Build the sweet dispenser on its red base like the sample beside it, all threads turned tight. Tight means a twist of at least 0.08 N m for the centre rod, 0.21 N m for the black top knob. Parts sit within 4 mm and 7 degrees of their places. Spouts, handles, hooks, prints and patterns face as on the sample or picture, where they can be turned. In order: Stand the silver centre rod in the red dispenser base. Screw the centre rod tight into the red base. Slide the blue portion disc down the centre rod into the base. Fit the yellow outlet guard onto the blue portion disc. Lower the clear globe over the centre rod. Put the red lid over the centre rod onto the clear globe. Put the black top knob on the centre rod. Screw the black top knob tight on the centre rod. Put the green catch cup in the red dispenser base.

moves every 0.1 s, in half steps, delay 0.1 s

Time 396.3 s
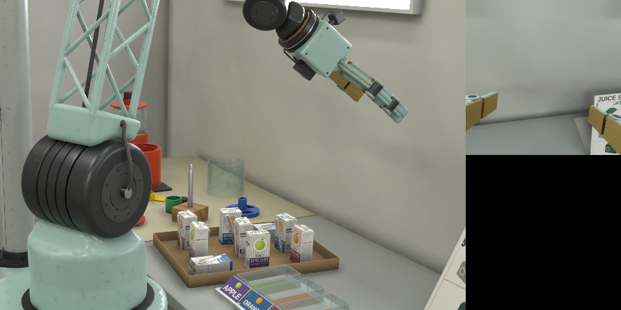C513 R577561621574562526528506404176e472416539

hold
B500505500
B500517500
B500532501
B501545501
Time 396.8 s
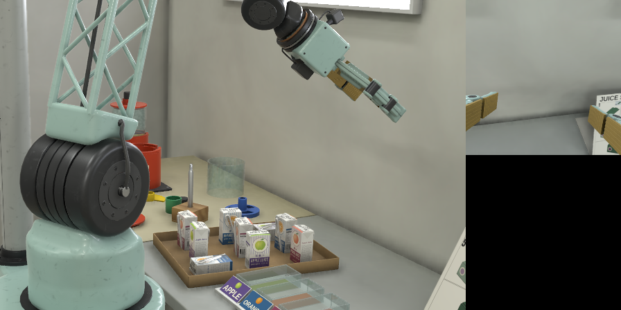C513 R574561626574562526528507404176e469416544

B501551501
B500551501
B500543501
B501529500
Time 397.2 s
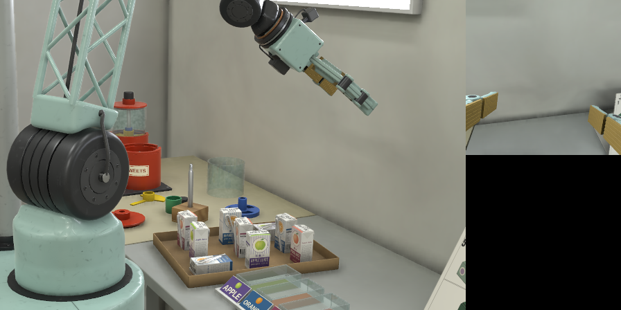C513 R563561645574562526528506404176e459416562

B500513500
hold
hold
hold
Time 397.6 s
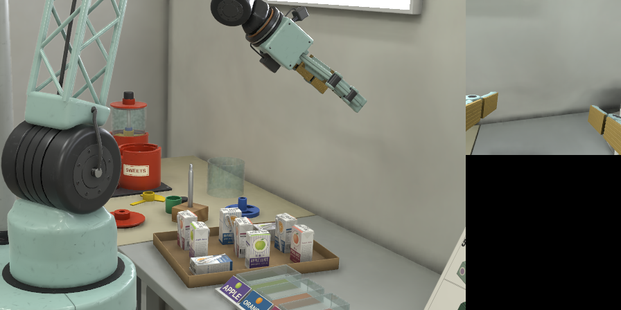C513 R562561647574562526528506404176e457417565

hold
hold
hold
B500500501
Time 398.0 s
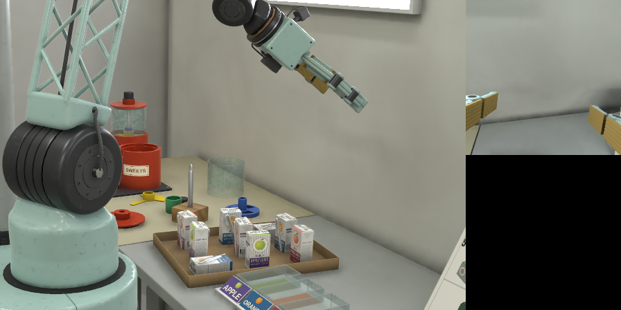C513 R562561647574562526528506404176e457416565

B500500507
B500500519
B500500534
B500500548
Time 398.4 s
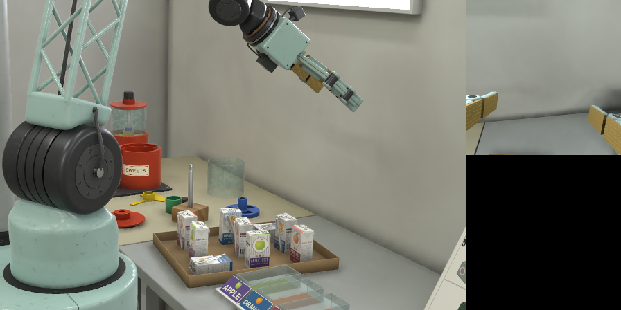C513 R556561654573562530533506406176e455416566

B500500559
B500500568
B500500575
B500500578
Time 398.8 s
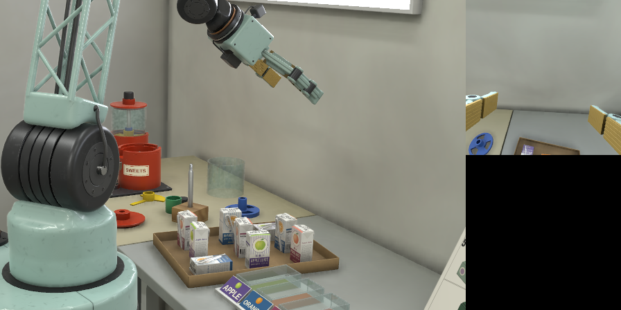C513 R530561676567562542549506413176e447417571

B500500580
B500500577
B500500572
B500500564
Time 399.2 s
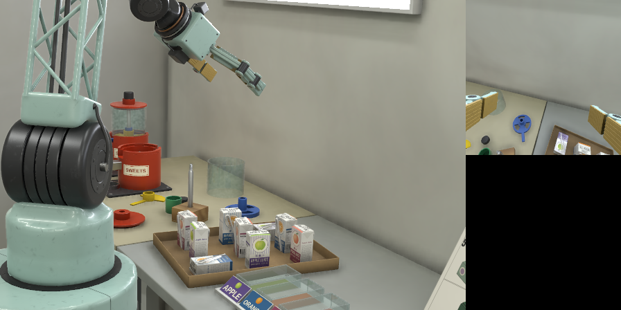C513 R494561695556562555567505426176e436417575

B500500554
B500500541
B500500528
B500500514
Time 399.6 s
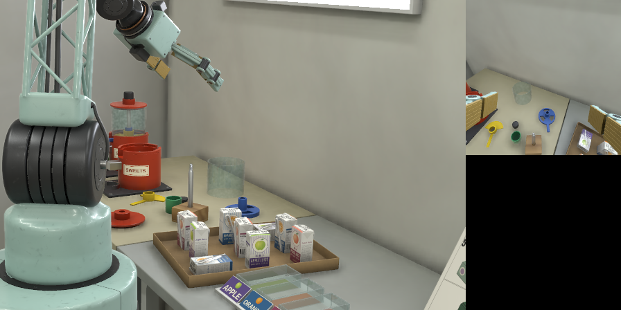C513 R472561702549561562576506435176e430417576

hold
hold
hold
hold
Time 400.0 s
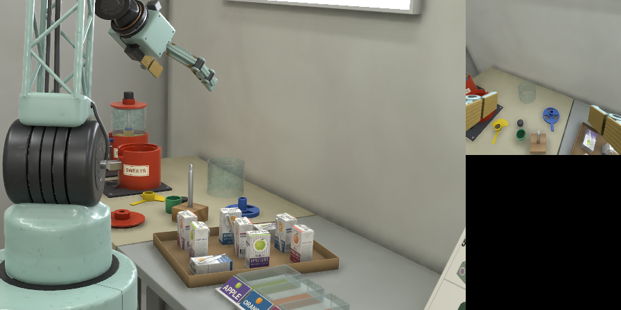C513 R471561702547562563577506436176e430417575

hold
R504526507496502504460
R508550514489502508460
R510560519481504512460
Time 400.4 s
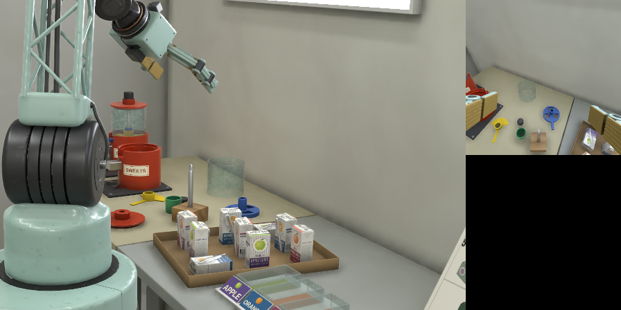C513 R471566704546565560576506435172e431418580

R507546513478504515460
R503536509480504517460
R504534510481502515460
R503530509483502514460
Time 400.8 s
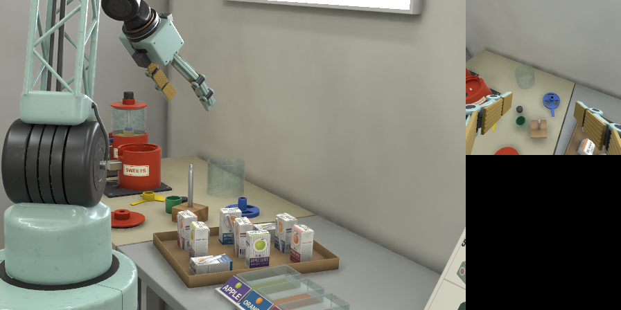C513 R473575706541577549573504432116e433420587

R504526507486502514460
R504526507486502514460
R504530507484502512460
R505530509484502512467
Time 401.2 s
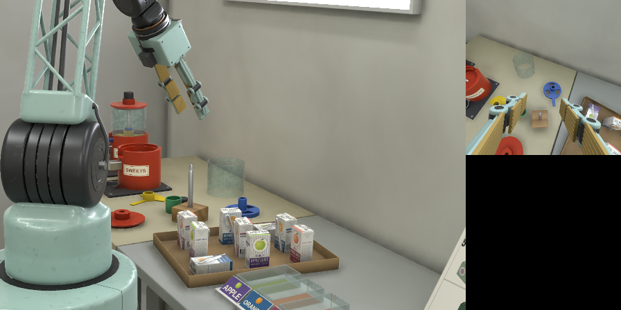C513 R473580708534586539572503431058e436423593

R505532509484502515500
R505536509481504518500
R504542510478504521500
R503548509474504522500
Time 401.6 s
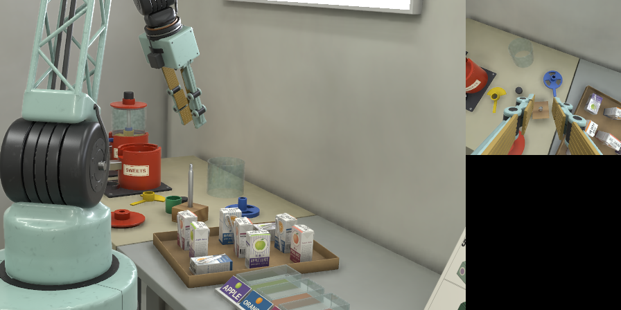C513 R475587710524593526570502428040e441427603

R503554509474504525500
R501560507473504526500
R500562503474504528500
R499564501478502524500
